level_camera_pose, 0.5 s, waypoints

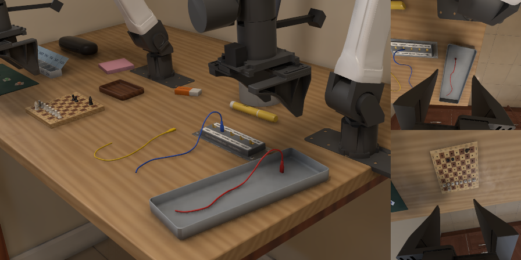R -384 363 1148, 3 100 -2, 65 -4 -76, 75. L 112 350 829, 1 100 1, 52 0 -86, 75. Camera 481, -3 42 91, 100 7 0
R404591537503600498565496424075 L528588457501600501552500414075

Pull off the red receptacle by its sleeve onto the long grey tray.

done
